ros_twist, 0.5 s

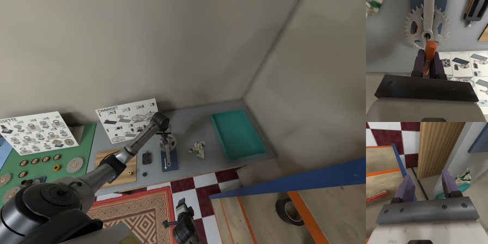R 205 18 90, 41 24 -88, 34 86 39, 60. L 454 357 211, 0 0 -100, -61 80 -1, 15. Base. Head 35 57. Camera 217 41 949, 44 31 -84, 58 -81 0

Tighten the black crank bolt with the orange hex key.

right_twist: {linear: {x: 0.000, y: 0.000, z: 0.000}, angular: {x: 0.00, y: 0.00, z: 0.00}}
right_gripper: {position: 0.060}
left_twist: {linear: {x: -0.001, y: -0.001, z: 0.000}, angular: {x: 0.00, y: -0.01, z: -2.16}}
left_gripper: {position: 0.000}
cmd_vel: {linear: {x: 0.000, y: 0.000}, angular: {z: 0.000}}
head: {pan: 0.00, tilt: 0.00}
